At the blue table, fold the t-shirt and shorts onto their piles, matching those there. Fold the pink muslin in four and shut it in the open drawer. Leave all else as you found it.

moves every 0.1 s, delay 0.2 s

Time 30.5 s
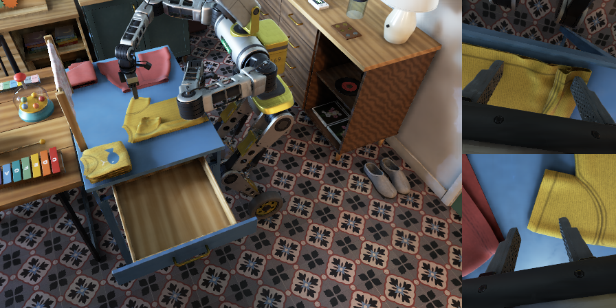C549 R389783582500600500539500408052e414711647 L462786561501600498539498408090e462717492

L493489516
L492491518500500500480
L491494521500500501500
L491496523501500501494
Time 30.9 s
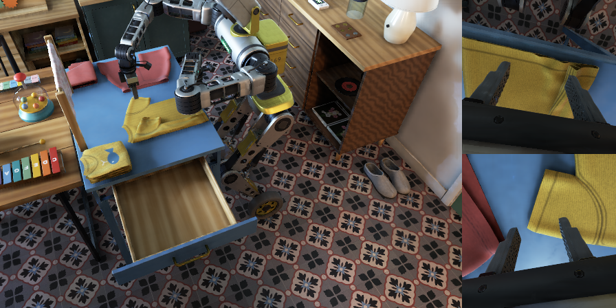C549 R389783582500600500539500408052e414711647 L459781568501600499539498408068e459715497

L490498524
L490500523501500500495
L491503522
L491505521500500500494
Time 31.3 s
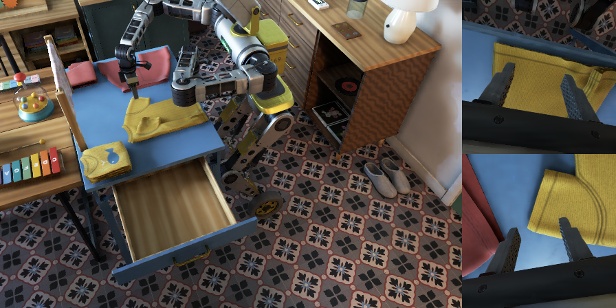C549 R389783582500600500539500408052e414711647 L455780578501600499539499408057e455715507

L492507518
L493508515501500501495
L495510511
L498511506
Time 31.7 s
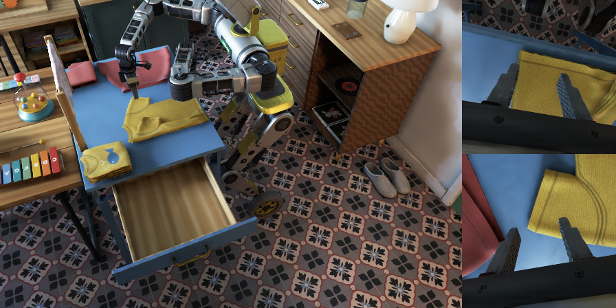C549 R389783582500600500539500408052e414711647 L452783586500600500539500408046e453718515

L499507502
hold
hold
R500505501 L500503502
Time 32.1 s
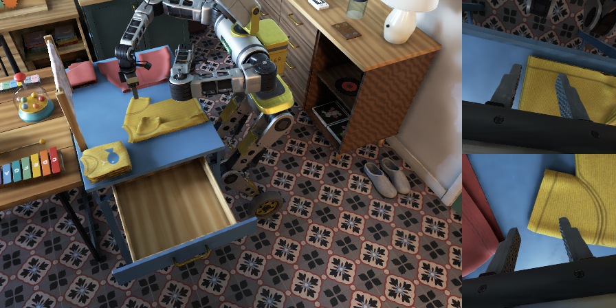C549 R389783582500600500539500408052e414711647 L451786588500600500539500408046e453719517

R499510501 L500506503
R499512501 L500507503
R499511500e499501496 L500506503
R500509500e499501496 L500505502
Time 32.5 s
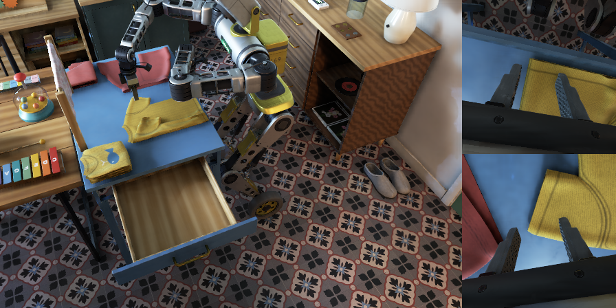C549 R389787582500600500539500408052e414712647 L451788589500600500539500408046e453721518

R500506500 L500505500
R500506500 L500506500
R500506500 L500505500
R500504500
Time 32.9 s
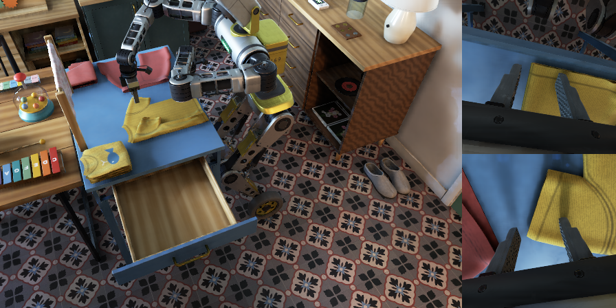C549 R389790582500600500539500408052e414713646 L451790590500600500539500408046e453722519

hold
L499501500
R500502500
R500502500501501500494 L500501500500500500494
R501502499 L500501499
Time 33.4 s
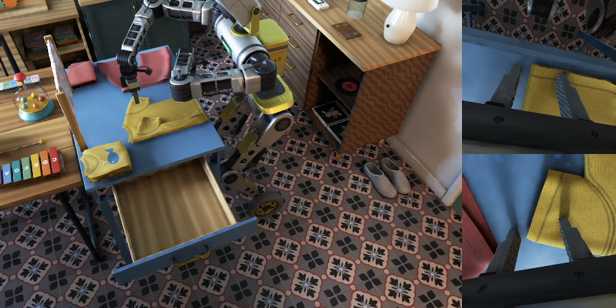C549 R389790582500600499539500408052e414713646 L451791590500600500539500408046e453722519

R501502498501500500493 L501501498501500500495
R501503497 L501502497
R501503497500500500494 L501502496500500500495
R502502497 L501502496
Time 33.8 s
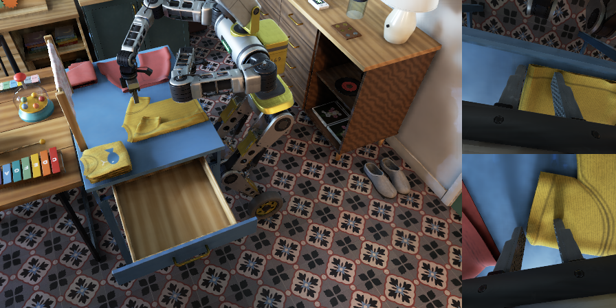C549 R389790581500600500539500408039e414713645 L452791589500600501539501408035e453722518

R502502497500500500493 L501502497500500500494
R502502496 L501501497
R502502496501500500494 L501501497500500500495
R502502496 L501502496e500496498
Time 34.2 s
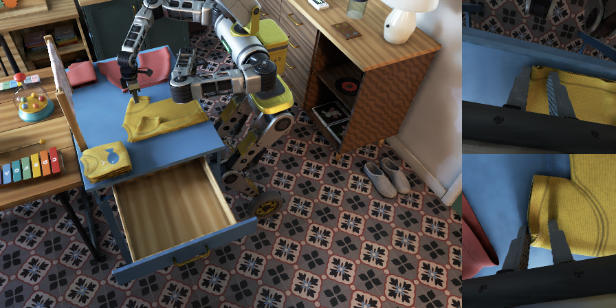C549 R390790580500600499539500408025e413713645 L452791588500600500539500408023e453722517

R502502497500500500494 L501502496500500500495e500495498
R502502497 L501501496e501500495
R502503497500500500494 L501502496500500500493e501501497
R502503496501500500494 L502502496500500500493
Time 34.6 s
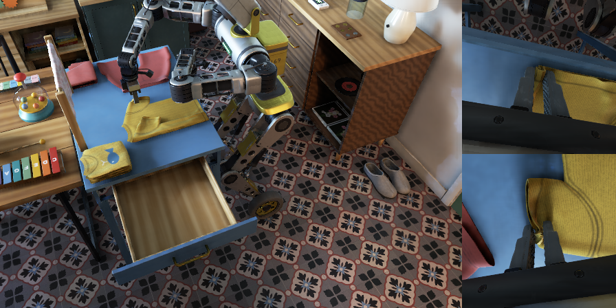C549 R390790578500600500539500408013e413714643 L452790586500600500539500408013e453721515

R502502496 L502501495
R502502497
hold
hold
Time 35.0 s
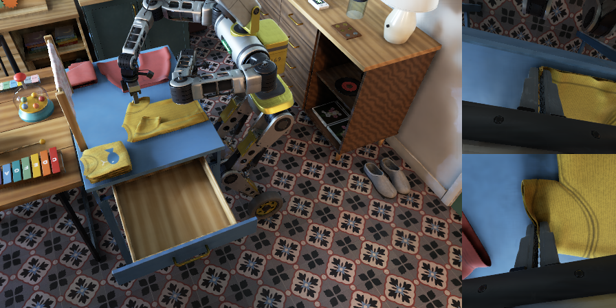C549 R391790577499600500538501408005e413713642 L453791585500600501539501408004e454721514

R502497497501499500500 L500500498501500501500
R503492495502499500500 L501499498503500501500
R503487493503500501500 L501498497504500502500
R503485492503500502500 L501497498505500502500
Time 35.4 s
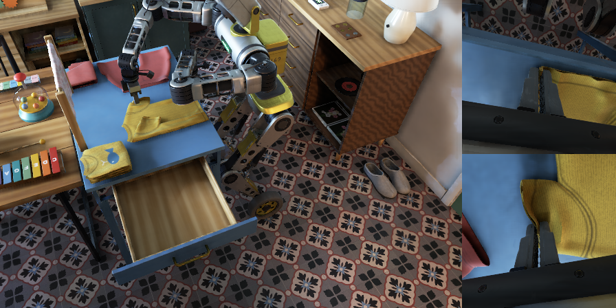C549 R392789576499600502539502408005e413713640 L453790584499600503539503408004e454721512

R504485490504500502500 L501496498505500502500
R505485490504500501500 L502496497505500502500
R506485488504500501500 L501496497505500502500
R506485486504500502500 L501496497506500503500
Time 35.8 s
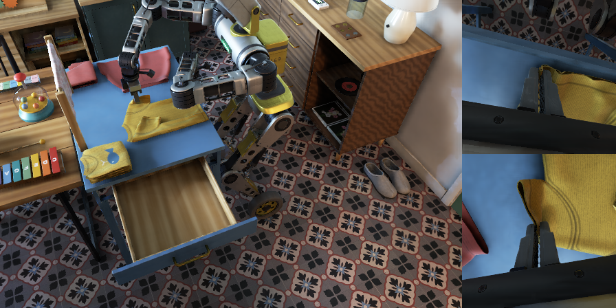C549 R393782572497600507539508408005e413709635 L454789583496599510539511408004e456721507

R506485485505500502500 L502496496507500503500
R507486484505500502500 L502496495506500503500
R508488482505500502500 L502497495506500503500
R508490481505500502500 L502497495507500502500
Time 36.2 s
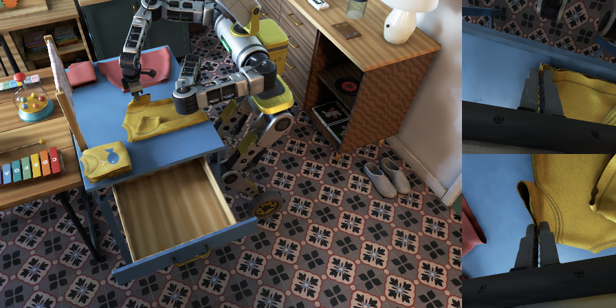C549 R396776565494599514539516409005e414705626 L454787582492598519538521410004e458721500

R509492480505500502500 L502497494507500502500
R509494480505500503500 L502498495507500503500
R509496480505500503500 L503499495507500503500
R509499480505500502500 L503499494506500503500
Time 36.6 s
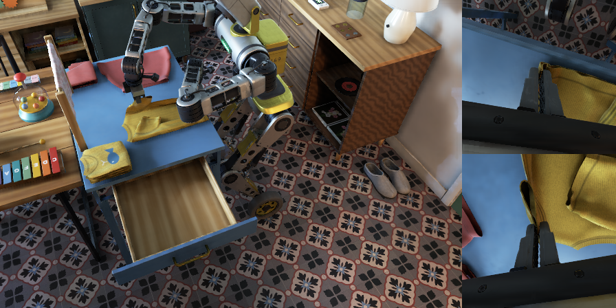C549 R399772557491597521538523410005e416704617 L455786579488595529537531412004e462723493

R509502480504500502500 L502499494506500503500
R508504481504500502500 L502500495507500503500
R508506482505500502500 L502500495507500503500
R508508483505500502500 L502500495506500503500
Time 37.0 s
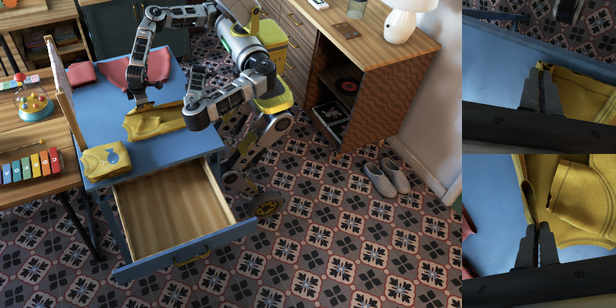C549 R404772547488595529537531412005e421705601 L456785577484590539535543417004e469726484

R507509484504500503500 L502501496506500503500
R506510486504500502500 L502501497506500502500
R505511488504500502500 L501501497506500502500
R505511489504499502500 L501501497505500502500e512504490
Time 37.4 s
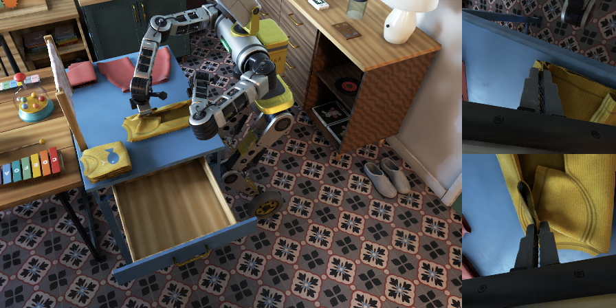C549 R407776540485592536536539415005e427710590 L457785575480586548533552421004e475729477

R504510491504499502500 L502502497505500502500
R503510492503500502500 L501501498505500502500
R502510493502500501500 L500501498504500502500
R502509495502500501500 L501501498503500502500
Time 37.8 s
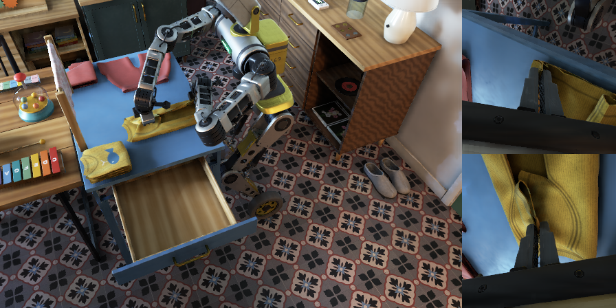C549 R408781536482589541535545418005e434715582 L458786574477581554531559426004e480732473

R502505497502500501500 L501501499502500501500
hold
hold
hold
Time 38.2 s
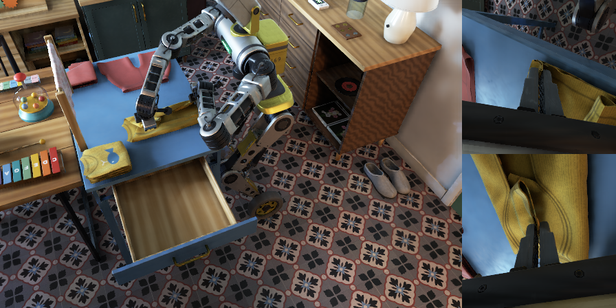C549 R409783535482588543534547419005e437718579 L458786573476579557530562428004e483733471

hold
R500500499e500506500 L500500499502500501500
Re499509500 L501500498504500502500
R501501499 L502501497504500502500
R501500498500500500511e502506498 L501501497504500501512
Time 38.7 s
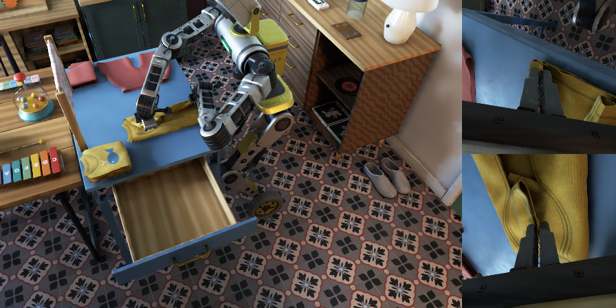C549 R409783534481588543534547419005e437719579 L458786573476578558530563428004e484733471

R501499498e501507500 L501498498
R501498499500500500508 L500496498501500500511
R501496496497500499500 L501496497498500500500
R503496492495500498503 L503496494496500499504
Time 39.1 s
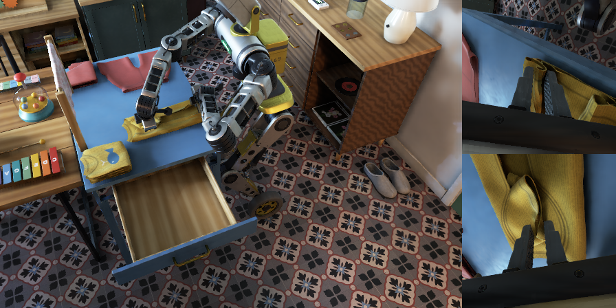C549 R410783534482588543534547419021e437722579 L459786572474574562529567432020e488734468

R504496491494500497500 L504496492496500498500e499487498
R504496491494500497500 L504496491496500498500
R504496491493500497500 L505495490493500497500
R505496490492500497503 L505494488490500495503
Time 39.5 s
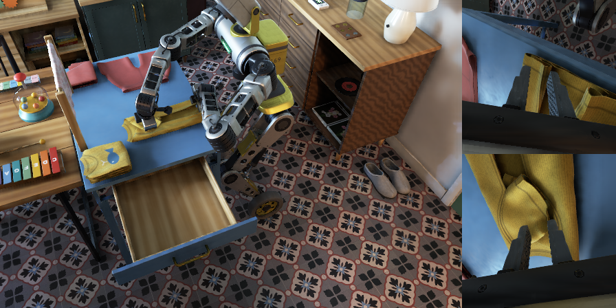C549 R411781530485592537536540415024e436720580 L460784569476578558530563428024e488729467

R504495489492500497500 L505493487489500495500
R504494489493500497500 L506493487489500495500
R505494489492500496500 L506493487489500495500
R505494490492500496507 L506492488489500495507
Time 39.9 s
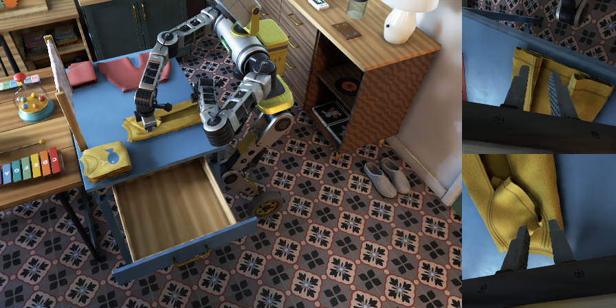C549 R413779526489596526537528412027e434719582 L462781564481587546534550420027e485721468

R504490497493500497500 L505491488489500495500
R503486504494500497507 L505489487489500495506
R502484508494500497500 L506488487489500496500e494477505
R503484507494500498500 L505488488490500496500
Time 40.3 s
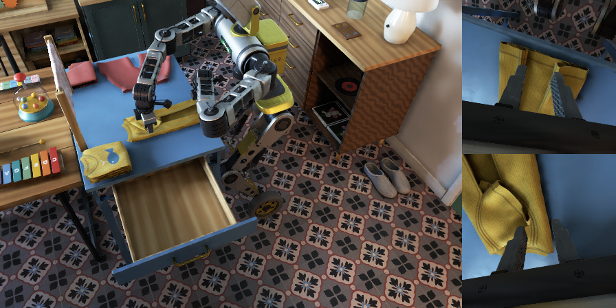C549 R415775523494599515539516409041e429716587 L465777558487594531537533413040e481713471

R502490504 L503493493494500497500
R501498501499500499500 L501498498
hold
R500500500
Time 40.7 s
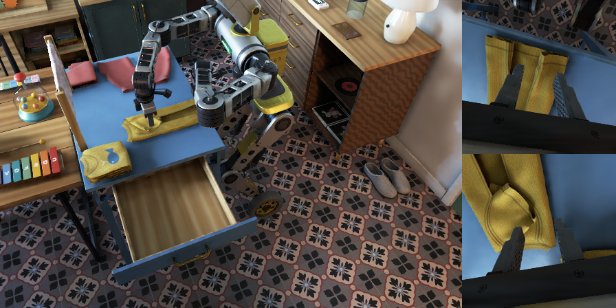C549 R416770526496600508539509408041e425714593 L466773554492598520538521410040e480708472

R499500501500501500500 L500500500500501500500
R499499506499507499500 L500500499499507501500
R498498512498513498500 L500500499498514503500
R498498516498515498500 L501499499498517503500
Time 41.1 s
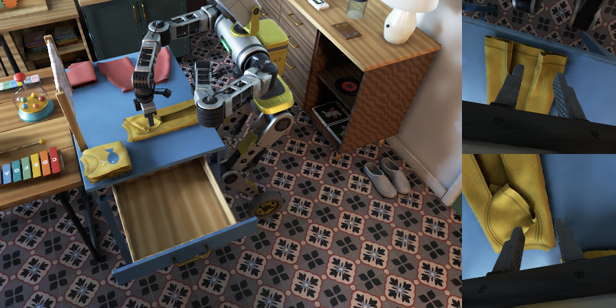C549 R416770526497600508537508408041e424714594 L466773554492598520536521409040e480707472

R500497517498515498500 L502499498498517503500
R501497518498515497500 L501499497498516503500
R501497520497515497500 L501499497498516503503
R503497523497515498500 L502500497498516503500
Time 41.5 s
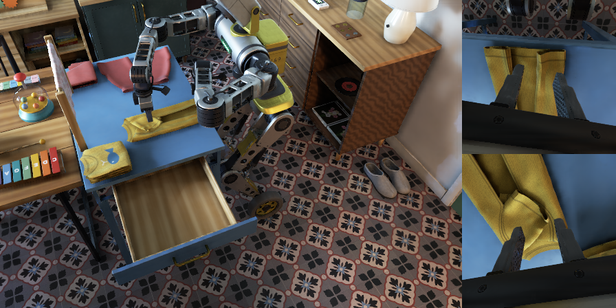C549 R415769532501600505518505402041e420714601 L467773553492598519515520403040e480707472

R505497524498515498500 L502501497497517503500
R507498524498515497500 L502502497497517503500
R508499525498514497503 L501503498498516503500e500498501
R511499526498514498500 L501504499498516503500
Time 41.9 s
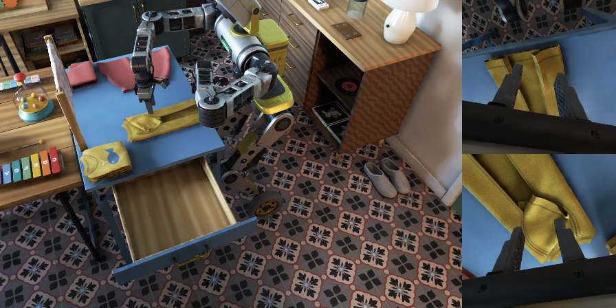C549 R417767543505600499492500400041e415715617 L467773552492598517485516402043e481707472

R513499526498515498500 L500504499498516503500
R515499525498515497500 L501505499498516503500
R517500524498515497500 L500505500498516503500
R518501524498515497500 L500504501498517503500
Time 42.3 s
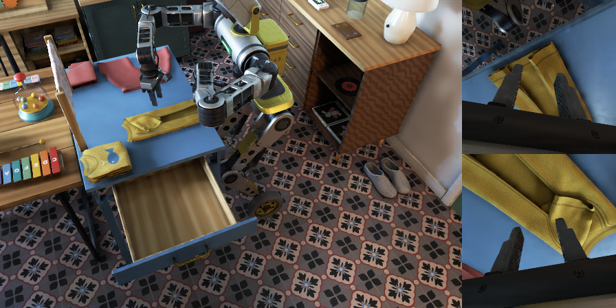C549 R422767553507600495473497404044e413715628 L468775551492598516464512408043e481707472

R519501523498515497500 L500504500498517503500
R521502522498515498500 L500505500498516503500
R522504521498515498500 L500505500498516503500
R522505519498515497500 L500504501497516503500e495497504
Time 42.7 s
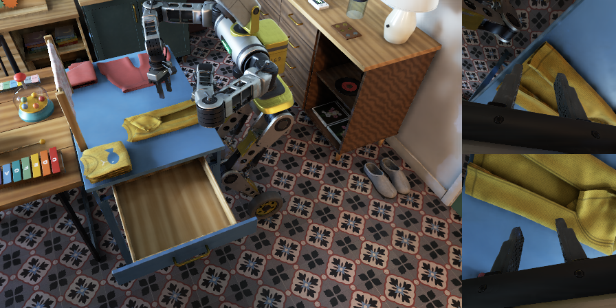C549 R431767565509599488448495415044e413717644 L468777551491598516438507422043e480708472

R522505517497515497500 L500504501497516503503e495496504
R522506515498515498500 L500504501498517503500e498498501
R523508513498515498503 L500504501498517503500
R522509511498515497500 L500504500498516503500
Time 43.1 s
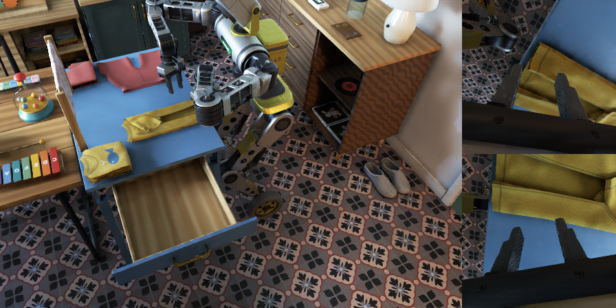C549 R441769573509598482430493429044e415719653 L468779551490599514420501440046e478707474

R521509509497515497500 L499503500498515503500
R519510505498515498500 L499503500499509502500
R517512502498514498500 L500503501
R514513499498511498500 L500503501
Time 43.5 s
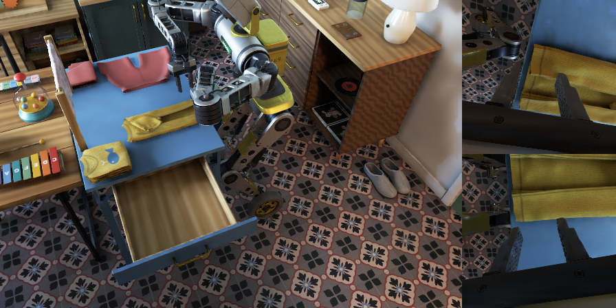C549 R451773577508597476415494448047e416722656 L468781552489598514408496460046e478707474

R512513497499508498500 L500503501500500500500
R509512495499504499500
R506510494 L500502500
R504506497500500500500
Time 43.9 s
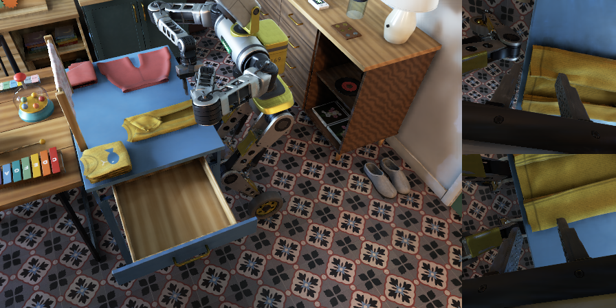C549 R456778577506596473408495461047e416726654 L468782552489598514408495461046e477708475

R501502499
hold
hold
R499506499500500500497 L499505500500500500497
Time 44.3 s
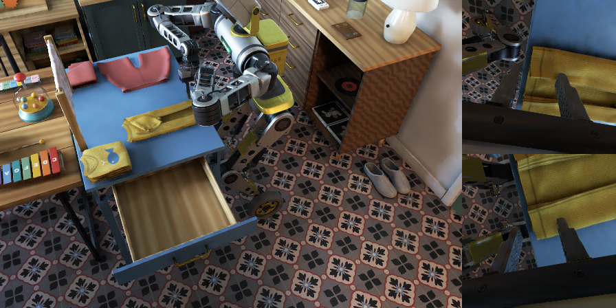C549 R458781575506596473408495462047e416728651 L468782552489598514408495461046e477708475

R499511499500500500496 L499510499500500500496
R499513499 L498512499
R499512499 L499511500
R499510499 L500509500
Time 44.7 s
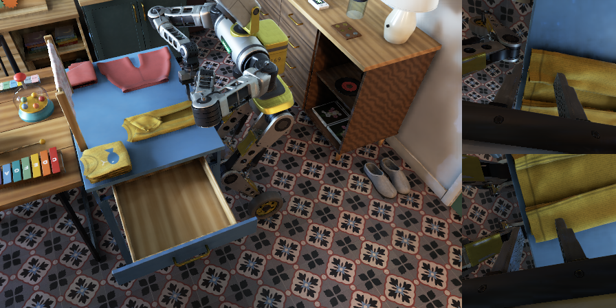C549 R457785575506596473408495462043e416731651 L467786552489598514408495461042e476711475

R500507499 L499506500
R500505500 L499504500
R500504500 L500504500
R500505500 L500504500
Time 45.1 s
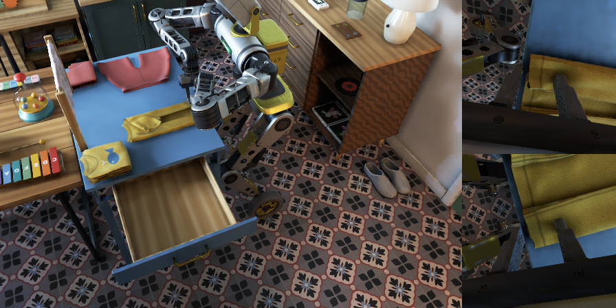C549 R457788575506596473408495462043e416733651 L467789552489598514408496461042e476713475

R500505500 L500504499
hold
hold
hold
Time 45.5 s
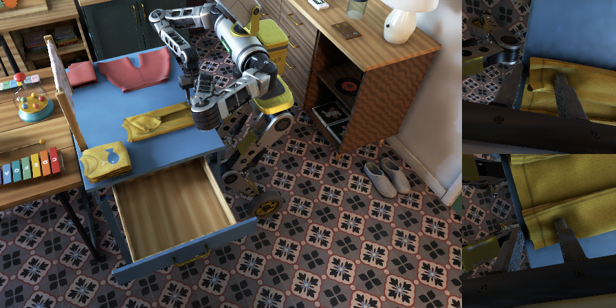C549 R457790574506596472408495462043e417734652 L467790552489598514408495461042e476714475

R499502500501500500495 L499501499500500500496
R498502500501500500491 L498502499500500500492
R497501499 L497502499
R497502499500501499495 L498501499500500499495
R497502499 L497501498
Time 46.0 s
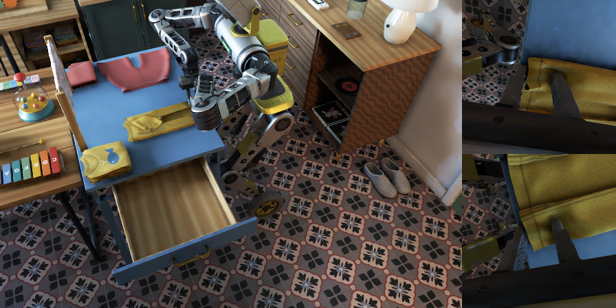C549 R457790574506596473408495461034e417734651 L466790551489598514408495461034e476714475

R497502500500500500496 L497502499500500500496
R496502499 L497502499
R497502499501500500496 L498502499500500500496
R497502499 L497502499
